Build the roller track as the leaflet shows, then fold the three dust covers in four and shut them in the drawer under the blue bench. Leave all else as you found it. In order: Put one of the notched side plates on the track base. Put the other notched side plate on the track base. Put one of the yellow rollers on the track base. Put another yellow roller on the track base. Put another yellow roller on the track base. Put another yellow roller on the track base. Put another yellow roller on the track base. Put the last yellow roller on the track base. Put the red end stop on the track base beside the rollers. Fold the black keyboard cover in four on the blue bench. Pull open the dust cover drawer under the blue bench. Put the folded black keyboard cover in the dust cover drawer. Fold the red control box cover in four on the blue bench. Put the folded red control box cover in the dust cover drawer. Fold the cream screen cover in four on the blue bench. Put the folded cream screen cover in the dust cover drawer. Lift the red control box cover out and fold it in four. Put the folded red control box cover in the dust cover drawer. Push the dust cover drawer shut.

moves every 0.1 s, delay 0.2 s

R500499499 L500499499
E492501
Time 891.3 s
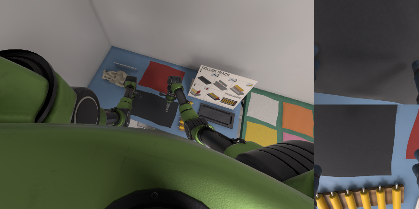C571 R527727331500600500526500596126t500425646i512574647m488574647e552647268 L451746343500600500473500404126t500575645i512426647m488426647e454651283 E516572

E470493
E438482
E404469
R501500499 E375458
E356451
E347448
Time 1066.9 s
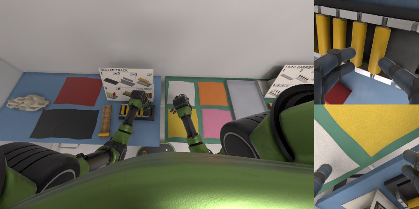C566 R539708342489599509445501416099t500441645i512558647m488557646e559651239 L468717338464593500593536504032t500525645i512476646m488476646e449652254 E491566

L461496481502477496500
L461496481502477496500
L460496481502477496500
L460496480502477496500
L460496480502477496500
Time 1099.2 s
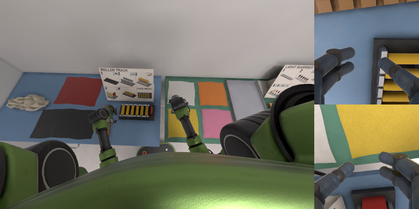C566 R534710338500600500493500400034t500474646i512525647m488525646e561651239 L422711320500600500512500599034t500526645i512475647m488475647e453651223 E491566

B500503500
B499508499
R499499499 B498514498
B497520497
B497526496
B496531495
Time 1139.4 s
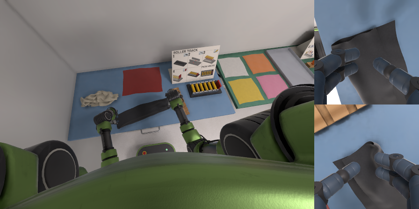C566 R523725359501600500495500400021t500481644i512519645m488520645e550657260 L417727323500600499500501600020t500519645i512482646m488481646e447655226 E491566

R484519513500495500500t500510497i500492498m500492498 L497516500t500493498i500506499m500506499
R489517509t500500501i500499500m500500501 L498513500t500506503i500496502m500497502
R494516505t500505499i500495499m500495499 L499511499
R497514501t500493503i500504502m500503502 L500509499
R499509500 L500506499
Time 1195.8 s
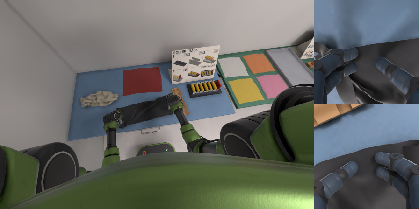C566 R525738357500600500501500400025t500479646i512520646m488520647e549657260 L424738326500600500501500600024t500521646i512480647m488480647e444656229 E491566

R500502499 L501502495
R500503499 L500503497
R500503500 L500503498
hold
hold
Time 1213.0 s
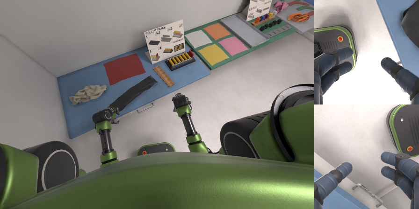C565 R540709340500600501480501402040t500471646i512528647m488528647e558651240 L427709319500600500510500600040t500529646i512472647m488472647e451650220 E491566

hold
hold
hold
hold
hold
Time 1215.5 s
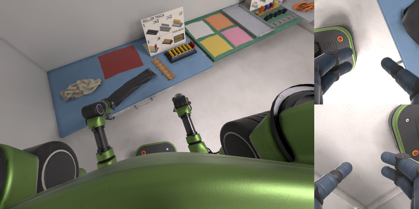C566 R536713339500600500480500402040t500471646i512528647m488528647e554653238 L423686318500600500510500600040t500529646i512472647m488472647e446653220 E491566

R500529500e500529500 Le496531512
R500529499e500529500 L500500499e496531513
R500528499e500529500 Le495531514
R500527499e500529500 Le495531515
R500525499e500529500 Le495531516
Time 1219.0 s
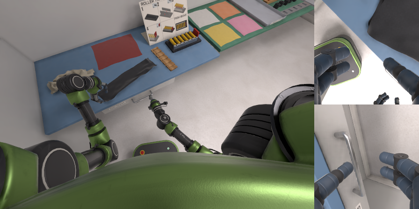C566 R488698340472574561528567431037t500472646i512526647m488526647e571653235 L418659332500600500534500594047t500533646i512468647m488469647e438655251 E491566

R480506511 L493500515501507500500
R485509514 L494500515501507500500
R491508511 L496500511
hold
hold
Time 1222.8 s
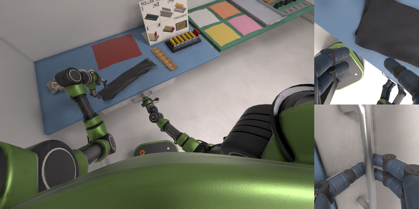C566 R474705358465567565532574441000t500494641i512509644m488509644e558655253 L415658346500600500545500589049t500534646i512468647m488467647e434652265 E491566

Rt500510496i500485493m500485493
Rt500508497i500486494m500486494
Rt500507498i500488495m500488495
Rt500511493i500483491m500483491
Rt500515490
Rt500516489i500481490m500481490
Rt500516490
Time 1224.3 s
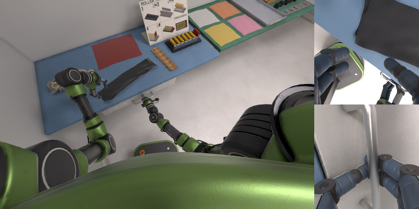C566 R474706358465567566532575441000t500502639i512505644m488505644e558654253 L415658346500600500545500589049t500534646i512468647m488467647e434652264 E491566

R510497483497500498500
R511497480496500498500
R512497478496500498500
R513497477496500498500
R513496477496500498500
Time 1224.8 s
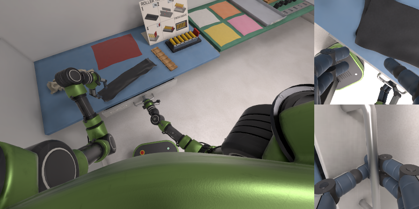C566 R477706353466568564532573440000t500502639i512505644m488505644e562654250 L415658346500600500545500589049t500534646i512468647m488467647e434652264 E491566

R513496476495500497500
R512496477
R510496482496500498500
hold
hold
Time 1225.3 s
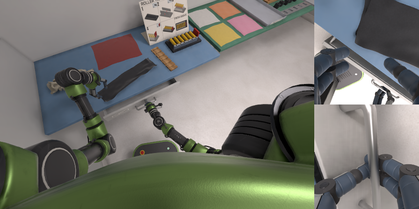C566 R481706345468573560534569436000t500502639i512505644m488505644e568653245 L415658346500600500545500589049t500534646i512468647m488467647e434652264 E491566

hold
hold
hold
R503498494
R506499490499500499500
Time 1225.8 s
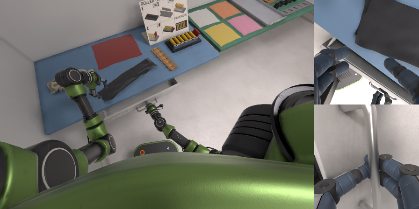C566 R482706343468574559535567435000t500502639i512506644m488505644e569652244 L415658346500600500545500589049t500534646i512468647m488467647e434652264 E491566

R508499484496500498500
R511500480493500496500
R513500476491500495500
R514500474490499494500
R515499473490499494500
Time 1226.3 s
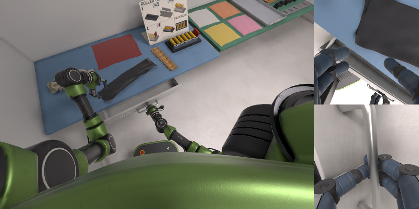C566 R484706339470577556536564432000t500502639i512505644m488504644e571652243 L415658346500600500545500589049t500534646i512468647m488467647e434652264 E491566

R515499472490499494500
R515499472490500495500t500515490i500482491
R515499472489500495500
R515499473489500495500
R514499473490500494500t500516490
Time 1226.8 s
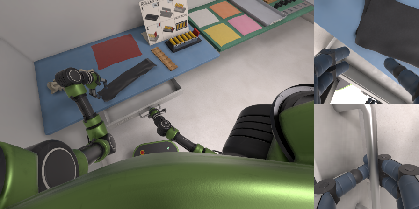C566 R489707330475585546540552425000t500502639i512504644m488504644e577650240 L415658346500600500545500589049t500534646i512468647m488467647e434652265 E491566

R514499474490500494500i500482490
R513499474490500494500
R513499475490500494500t500517488i500482490m500482490
R513499474489500494500t500518487
R513500475488500494500t500519487
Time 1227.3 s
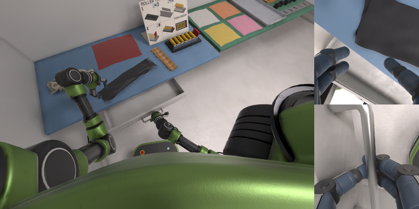C566 R494707321481591536543541420000t500501641i512503644m488503644e582648238 L415658347500600500545500589049t500534646i512468647m488467647e434652265 E491566

R513500474487500493500t500520486m500483490
R513500475486500493500
R513500476486500492500
R509500482t500523483i500485491m500485491 L500499499
R506500488
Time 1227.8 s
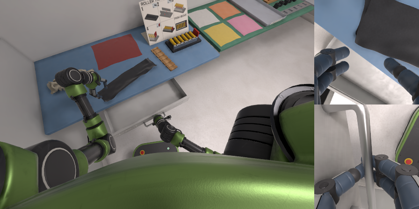C566 R499708305484595527546532417000t500497643i512501645m488501645e588647231 L415660340500600500544500590049t500534646i512468647m488467647e435653258 E491566

hold
Rt500526481i500487491m500487491
hold
hold
R502500496497502498500
R503500495502502500500t500527480i500488492m500487492
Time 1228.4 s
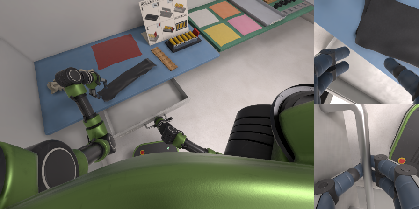C566 R501708302486596525547528416000t500496644i512500645m488501645e591646230 L415660340500600500544500590049t500534646i512468647m488467647e435653258 E491566

R503499493506501502500i500484489
R503498493508501504500t500525481m500483489
R502498494506500503500
R501497496503500502500t500523483i500482490m500482489
hold
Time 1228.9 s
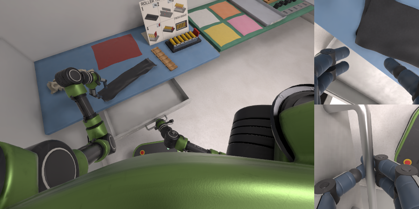C566 R502706302482593533545538419000t500500641i512501644m488501644e596641235 L415656341500600500544500590049t500534646i512468647m488467647e435650259 E491566

hold
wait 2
R501497497500500500500
R503498494
R504499492501500500500
R504499491
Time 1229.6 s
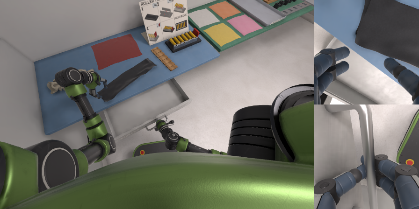C566 R502709300481592535544540419000t500500641i512501644m488501644e597643233 L415660340500600500544500590049t500534646i512468647m488467647e435653258 E491566

R503499493501500501500
hold
hold
hold
hold
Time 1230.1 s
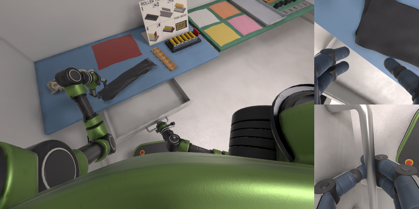C566 R504709298480591536544541420000t500501641i512501644m488501644e600642235 L415660340500600500544500590049t500534646i512468647m488467647e435653258 E491566

R503499494
R505499489
R505499489
hold
hold
hold
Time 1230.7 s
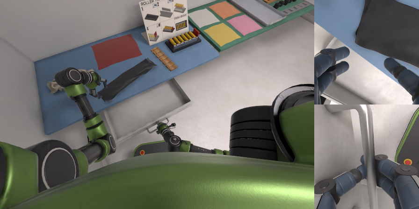C566 R505709295480591536544541420000t500501641i512500644m488501644e603641237 L415660340500600500544500590049t500534646i512468647m488467647e435653258 E491566

hold
R503499493
R505499489
R505499489
hold
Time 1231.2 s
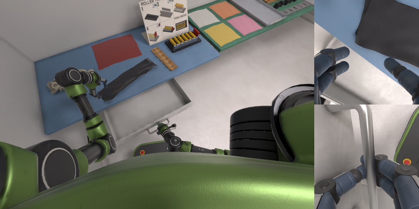C566 R505709294480591536544541420000t500501641i512500644m488501644e604640238 L415660340500600500544500590049t500534646i512468647m488467647e435653258 E491566

hold
hold
hold
R503499493
R505499489
R505499489
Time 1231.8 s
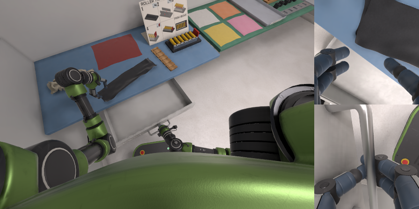C566 R507709292480591536544541420000t500501641i512500644m488501644e606639241 L415660340500600500544500590049t500534646i512468647m488467647e435653258 E491566

hold
hold
hold
hold
R503499493
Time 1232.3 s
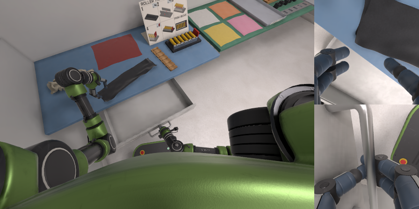C566 R508709290480591536544541420000t500501641i512500644m488501644e608638246 L415660340500600500544500590049t500534646i512468647m488467647e435653258 E491566

R505499489
R505499489
hold
hold
hold
hold
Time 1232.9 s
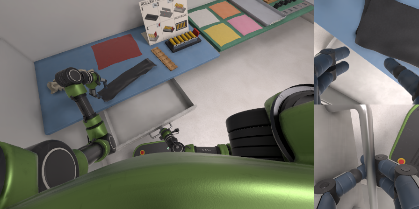C566 R509709287480591536544541420000t500501641i512500644m488501644e610638251 L415660340500600500544500590049t500534646i512468647m488467647e435653258 E491566

R503499493
R505499489
R505499489
hold
hold
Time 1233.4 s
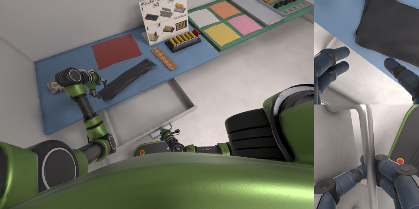C566 R510709285480591536544541420000t500501641i512500644m488501644e610637253 L415660340500600500544500590049t500534646i512468647m488467647e435653258 E491566

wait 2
Rt500517489i500487492m500486492
R500499498501500500500t500506497i500495498m500495498
Rt500499500i500501500m500501500
R500498498502500501500
Rt500499499i500501499m500501499
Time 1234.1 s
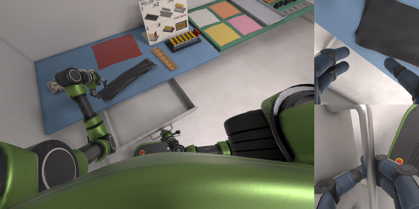C566 R511709284480591536544541420000t500500641i512501645m488501645e610637257 L415660340500600500544500590049t500534646i512468647m488467647e435653258 E491566

R500499499502500501500t500501499i500499499m500499499
R500499499502500501500t500489503i500510501m500510501
Rt500490503i500508501m500508501
R500499498502500501500t500482504i500514502m500514502
R500499499502500501500t500487503i500506501m500506501
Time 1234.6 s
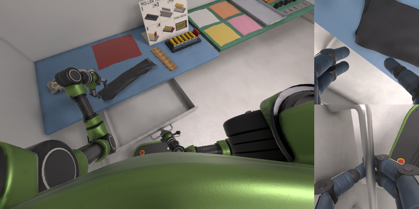C566 R511709284479590538543544421000t500497641i512504645m488504645e610637260 L415660340500600500544500590049t500534646i512468647m488467647e435653258 E491566

Rt500482502i500510501m500509501
R500498499502500501500i500505500m500505500
R501494498t500487501i500506500m500506500 L500500500
R502490496t500491500 L501500501
R502485495t500494500 L504501505500501500500
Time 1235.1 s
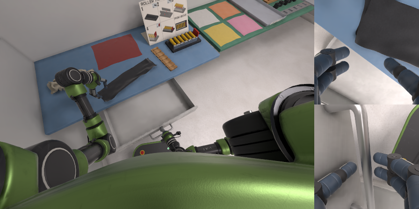C566 R511708284477589540542546422027t500475646i512519647m488519647e610637264 L415660340500600500544500590049t500534646i512468647m488467647e435653258 E491566

R502482494t500497500 L506501510500503500500
R503480494t500499500 L509502515500504500500
R504478496500501500500t500507500 L511502518500504500500
R507476502498504500500t500508500 L512503520500504500500
R509475509495507501500t500507500 L513503520500504500500
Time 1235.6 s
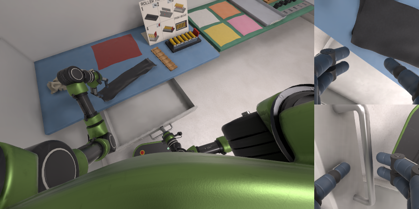C566 R512703283477588541542547423037t500468646i512522647m488522647e610635269 L417660342500600500546500589049t500534646i512468647m488467647e435652260 E491566

R510473515493510501500t500504500 L513503521500505500500
R511472518493511501500 L513503520500505500500
R512472520493511502500 L512503520501505500500
R513473523493511502500 L512504521501504500500
R515477527493512502500 L512504521501504500500
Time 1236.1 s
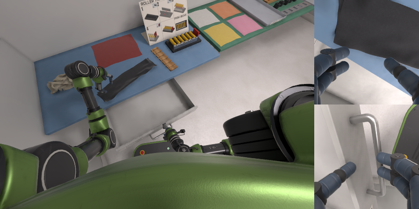C567 R515694286480591537535542416028t500477646i512522647m488522647e616632258 L421662350500600500552500586049t500534646i512468647m488467647e435651265 E491566

R517482532493514502500 L512504521500504500500
R520486537494515502500 L512503520500504500500
R522489541495515502500 L512503520500504500500
R523490544495516502500 L512503520501505500500
R525491546495516502500 L512503520501505500500
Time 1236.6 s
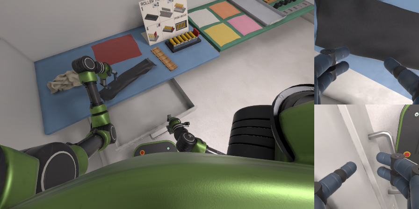C566 R521686296484594531519533408028t500477646i512522647m488522647e609632223 L426663359500600500556501583049t500534646i512468647m488467647e435649271 E491566

R526491547495516502500 L512504521501505500500
R527491547495516502500 L513503521500504499500
R527491546494516502500 L513503521500504499500
R527492546494516502500 L513503521500504500500
R526492545494516502500 L513503521501505500500
